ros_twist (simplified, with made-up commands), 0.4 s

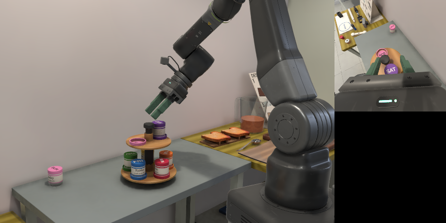R 513 181 1009, 9 70 -71, 99 -12 1, 56. Camera -567 652 1309, 87 -42 -24, -43 -90 1

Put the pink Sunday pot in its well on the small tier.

twist: {linear: {x: 0.040, y: 0.220, z: -0.007}, angular: {x: -0.01, y: 0.01, z: -0.04}}
gripper: {position: 0.056}
